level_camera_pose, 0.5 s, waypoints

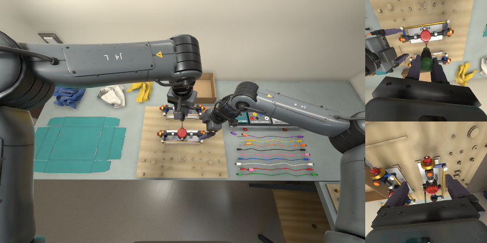R 102 629 247, -34 94 0, -1 0 -100, 94. L -1 491 269, 0 100 1, -95 0 32, 28. Base. Head 0 66. Camera 764, 0 91 41, 100 0 0
R525657312466594500499500400094 L500623317500600501405500532028 B500500500 E500500

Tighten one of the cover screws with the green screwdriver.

R526657312466594500498500400094 L500624317501600500492500600000
